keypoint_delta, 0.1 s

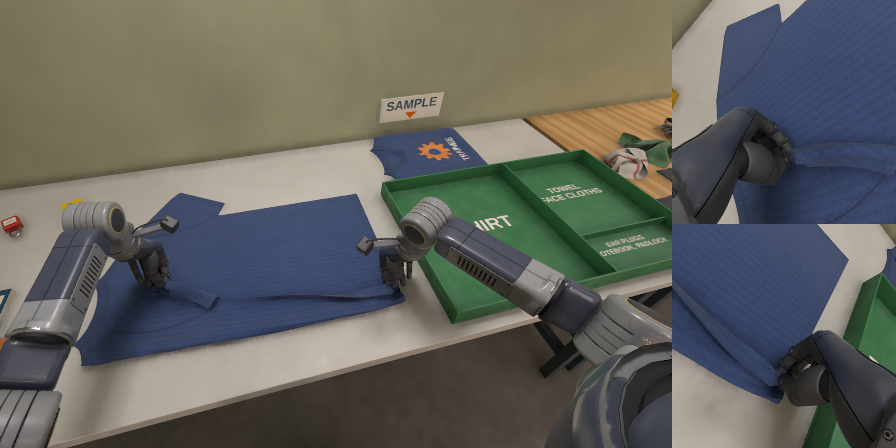R 128 623 425, 8 94 -32, -24 34 91, 0, tips 14 51 120, 22 59 126, 3 58 125, -12 51 122, -28 54 109. L -391 618 428, 9 94 -33, 23 -34 -91, 0, tips 14 -47 121, 20 -58 125, 4 -57 125, -12 -53 122, -27 -55 109. Base. Head -15 45. Camera 659, 0 71 71, 100 0 0

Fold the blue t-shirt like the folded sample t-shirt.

R500501502500499496500500496t506527482i498476489m502489495r500500500l500501500 L501500500499500500499501499t507470481i500522490m501511494r500500500l500500500
